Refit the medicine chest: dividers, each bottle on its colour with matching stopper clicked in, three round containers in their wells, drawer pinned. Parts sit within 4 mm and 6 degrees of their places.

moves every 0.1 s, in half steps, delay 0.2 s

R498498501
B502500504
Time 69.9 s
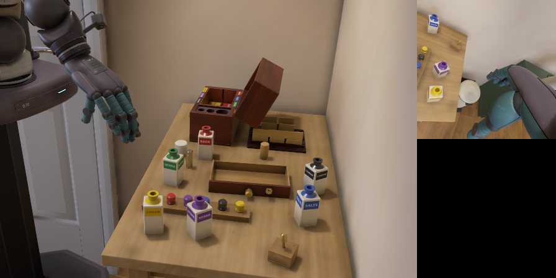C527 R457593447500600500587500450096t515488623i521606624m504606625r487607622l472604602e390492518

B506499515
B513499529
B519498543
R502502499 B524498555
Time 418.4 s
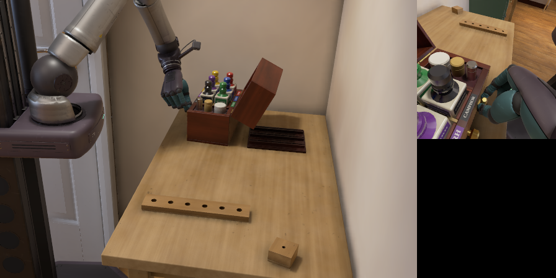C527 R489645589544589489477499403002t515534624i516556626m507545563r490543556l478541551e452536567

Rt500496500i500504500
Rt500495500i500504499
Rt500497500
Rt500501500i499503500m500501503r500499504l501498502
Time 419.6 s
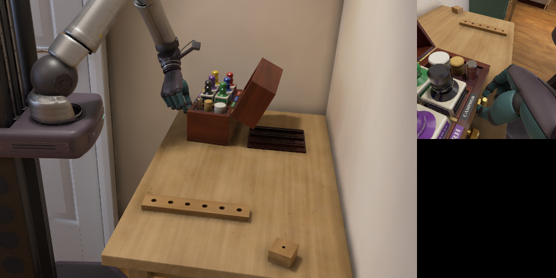C527 R489646589544589489477499403008t515530625i515564626m507543573r490540565l478540558e452536567

R498482497t500488500i500513500
R496466498
R483450504t500492500l501500501
R467442507
R442444513
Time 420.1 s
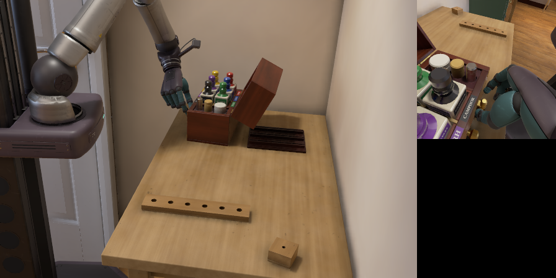C527 R489642589544589489477499403025t515519625i515575626m506543575r490540566l478539559e450534565

R424452515
R432474512
R449498509
R473508503500500500500
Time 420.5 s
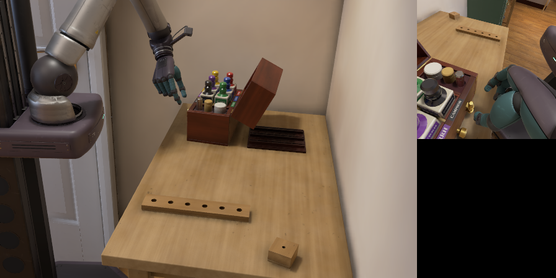C527 R479633591544589489477499403027t515517625i515577626m506543575r490540566l479539560e444529563

hold
hold
R498500497
hold
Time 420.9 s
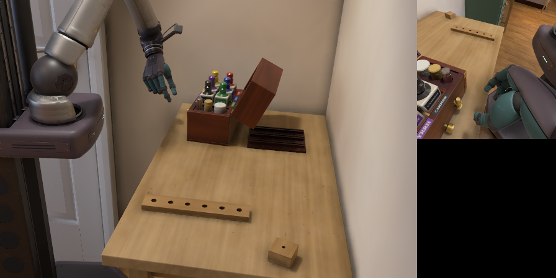C527 R475634592545589489477499403027t515517625i515577626m506543575r490540566l479539560e443529564

hold
hold
hold
hold
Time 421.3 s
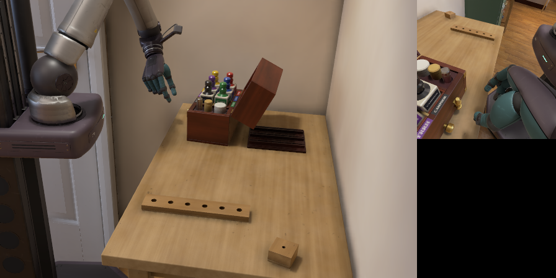C527 R475634592544589489477499403027t515517625i515577626m506543575r490540566l479539560e443529564

hold
hold
hold
